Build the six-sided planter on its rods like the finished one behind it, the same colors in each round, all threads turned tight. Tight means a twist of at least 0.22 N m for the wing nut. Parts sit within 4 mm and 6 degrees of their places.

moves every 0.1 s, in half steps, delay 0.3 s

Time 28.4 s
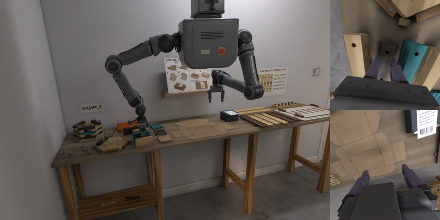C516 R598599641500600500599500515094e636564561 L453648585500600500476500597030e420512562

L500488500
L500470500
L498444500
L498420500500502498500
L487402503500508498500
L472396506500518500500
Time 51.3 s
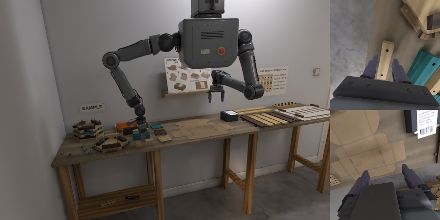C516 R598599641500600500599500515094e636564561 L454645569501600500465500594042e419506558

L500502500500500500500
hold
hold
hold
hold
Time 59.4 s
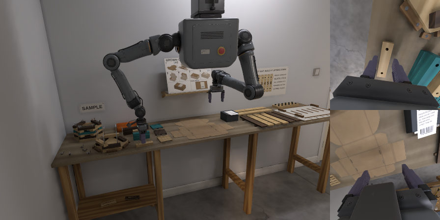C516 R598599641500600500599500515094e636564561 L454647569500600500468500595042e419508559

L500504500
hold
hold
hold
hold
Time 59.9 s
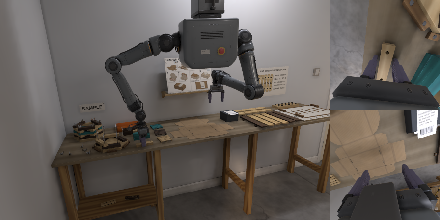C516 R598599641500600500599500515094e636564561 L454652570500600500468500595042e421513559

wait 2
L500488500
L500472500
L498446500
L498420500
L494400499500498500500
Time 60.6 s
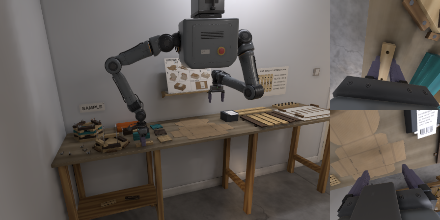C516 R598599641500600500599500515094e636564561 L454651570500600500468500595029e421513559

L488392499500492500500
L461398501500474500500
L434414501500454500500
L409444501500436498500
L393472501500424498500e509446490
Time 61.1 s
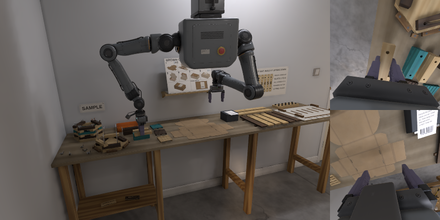C516 R598599641500600500599500515094e636564561 L453628569500600500465500594029e416491558

L391488501500424500500e507474489
L402498499500430500500e504488493
L420506499500442500500e500502498
L440510500500456500500e499510498
L465514500500476502500
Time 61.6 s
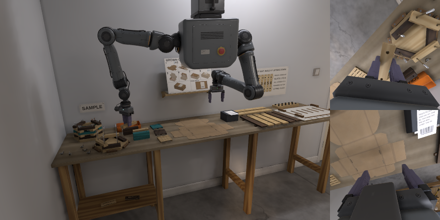C516 R598599641500600500599500515094e636564561 L428615570500600500418500557029e418471555

L488518499500492502500
L498512500500498500500
hold
hold
L502500500
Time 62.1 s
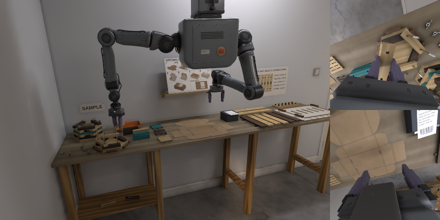C516 R598599641500600500599500515094e636564561 L414617570500600500403500526029e417474555

hold
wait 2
L500508500
L500520500
L502530500
L500540500
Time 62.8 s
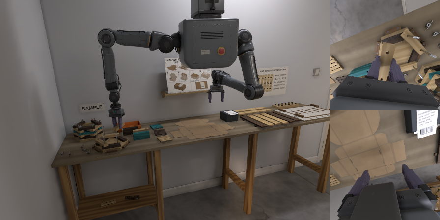C516 R598599641500600500599500515094e636564561 L414618570500600500403500526029e417474555

L500560500
L500578500
L500576500
L500560500
L500536500
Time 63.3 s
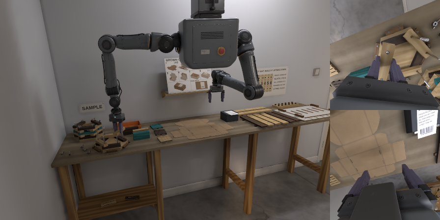C516 R598599641500600500599500515094e636564561 L414629570500600500403500526029e416484557

L500518502500500500513
L500508500
hold
L500500500
hold
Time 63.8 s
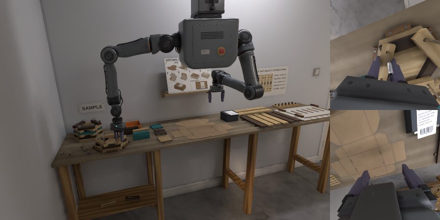C516 R598599641500600500599500515094e636564562 L414643570500600500403500526029e417498559

hold
L500486500
L500468500
L498440501
L500416502
L510400509500510500500
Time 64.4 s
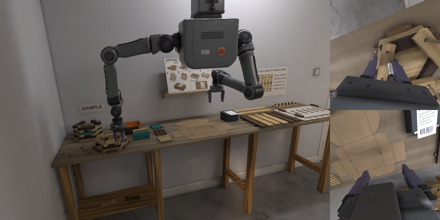C516 R598599641500600500599500515094e636564561 L414642570500600500403500526042e417497559

L525402523500524500500
L554438550500550500500
L580480571498574500500
L595502583499584498500
L591508582500584500500
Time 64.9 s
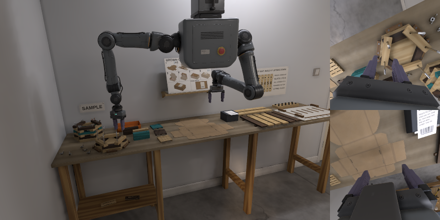C516 R598599641500600500599500515094e636564561 L417619572500600500406499534042e417476556

L579528572500574500500
L564550559500562500500
L541562536500540500500
L521560517500520500500
L509544506
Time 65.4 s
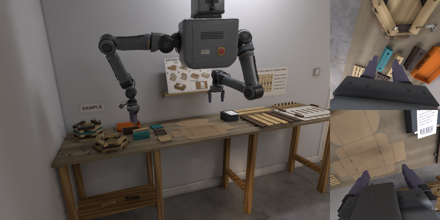C516 R598599641500600500599500515094e636564562 L440619593500600500453500588042e416486559

L501528502
L498514500500500500500
hold
hold
hold
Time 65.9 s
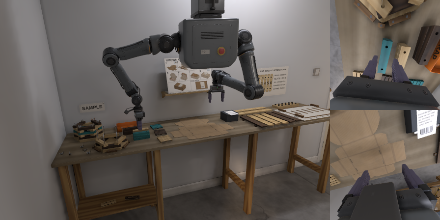C516 R598599641500600500599500515094e636564562 L446633598500600500472500596042e417502563

hold
L500514498
L500530498
L500540498500502500500
L500540500
L500528500
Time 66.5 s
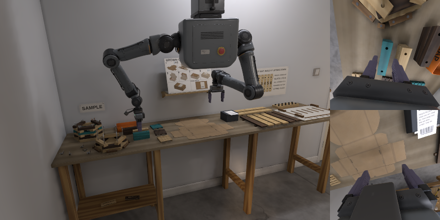C516 R598599641500600500599500515094e636564561 L446636598500600500472500596042e418503563

L500514500500500500478
hold
L500502500
hold
hold
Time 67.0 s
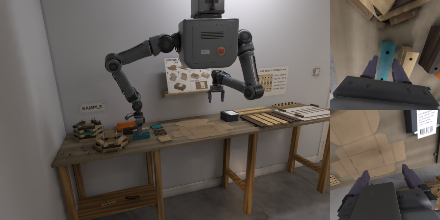C516 R598599641500600500599500515094e636564561 L446643598500600500473500596042e419510564

hold
hold
hold
L500486500
L500466500
L498438501500498500500
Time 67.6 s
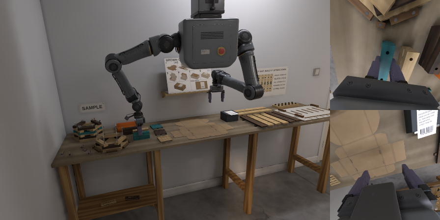C516 R598599641500600500599500515094e636564561 L446643598500600500473500596029e419511564

L492414498500496500500
L467402492500486500500
L443406482500474500500
L413432475500462498500
L392464470500454498500
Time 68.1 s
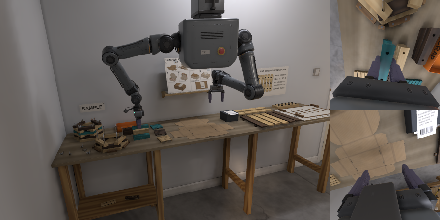C516 R598599641500600500599500515094e636564561 L444628597500600500470500595029e417499562

L383486466500448500500e505462481
L381496465500446500500e504484484
L380502467500448500500e501496494
L381500465500448502500e500502502
L384498468500450502500
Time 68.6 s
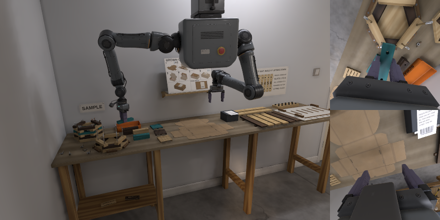C516 R598599641500600500599500515094e636564561 L417615590500600500434500575029e416478557

L392500468500454500500
L414506473500460500500
L435510480500470502500
L461514491500484502500
L484518496500494500500
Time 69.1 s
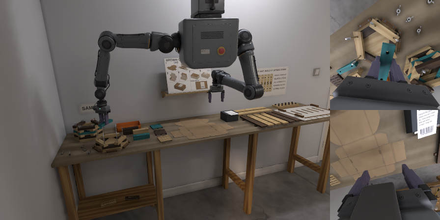C516 R598599641500600500599500515094e636564561 L388615582500600500408500540029e416479557

L498512500500498500500
L502504500
hold
hold
hold
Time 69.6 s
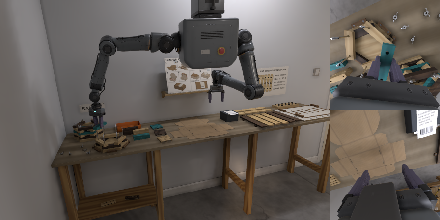C516 R598599641500600500599500515094e636564561 L379618579500600500403500525029e416485558

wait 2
L498510500
L498520500
L500528500
L500538500
L500556500
L502570500
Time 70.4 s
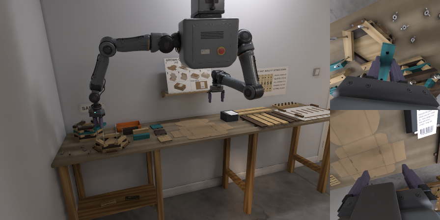C516 R598599641500600500599500515094e636564561 L378620579500600500403500526029e416487559

L502562500
L498544500
L496522499
L500508500500500500513
L500502500
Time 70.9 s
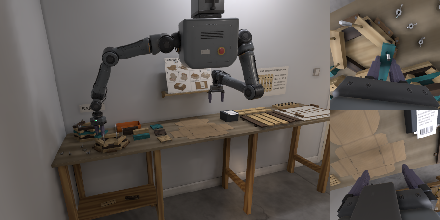C516 R598599641500600500599500515094e636564561 L379636579500600500403500526029e417502562

L500502500
hold
hold
hold
hold
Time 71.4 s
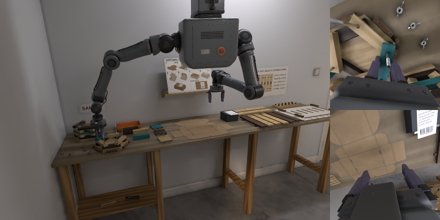C516 R598599641500600500599500515094e636564561 L378639579500600500403500526037e418505563

hold
L500486500
L500468500
L498440500
L504420501500502500500
L529416509500514500500
L559428518500526500500
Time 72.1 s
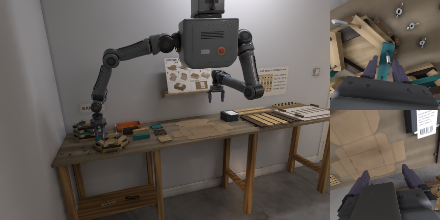C516 R598599641500600500599500515094e636564561 L378636579500600500403500525042e417502562

L590458526500538498500
L610488530500548498500
L620502533500552500500
L618502532500552500500
L615500534499552498500
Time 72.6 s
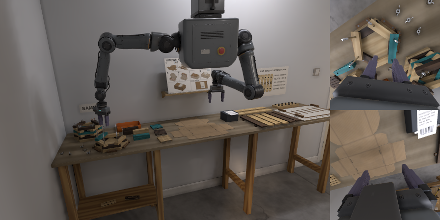C516 R598599641500600500599500515094e636564561 L390616582500600500410500543042e416480557

L617502534499550498500
L617510534500550500500
L610524530500548500500
L590550526500540498500
L568570518500530500500
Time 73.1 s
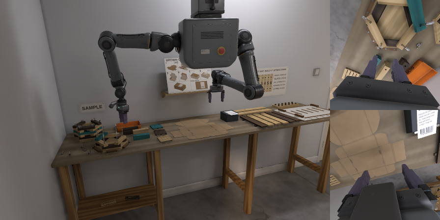C516 R598599641500600500599500515094e636564561 L423617591500600500442500581042e416480558

L541572510500518500500
L518564504500508500500
L504546501
L502528500
hold
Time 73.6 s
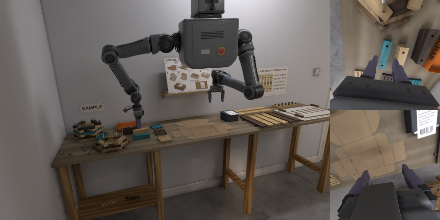C516 R598599641500600500599500515094e636564561 L445631597500600500472500596042e417500562

L498502500
hold
hold
hold
L500516502500502500500
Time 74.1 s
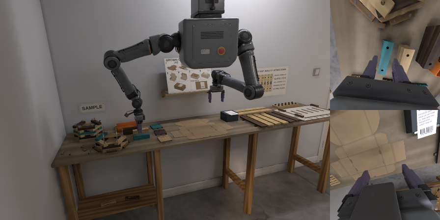C516 R598599641500600500599500515094e636564561 L446638598500600500473500596042e418506563

L498532501500504500500e505524512
L500540500500504500500
L500538502
L500528500
L500514500500500500478
hold
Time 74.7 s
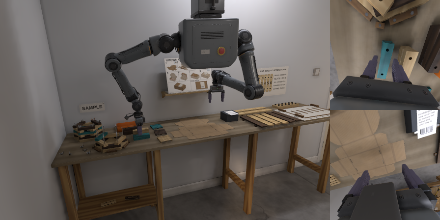C516 R598599641500600500599500515094e636564561 L445644598500600500475500597042e419510565

L500502500
hold
hold
hold
hold
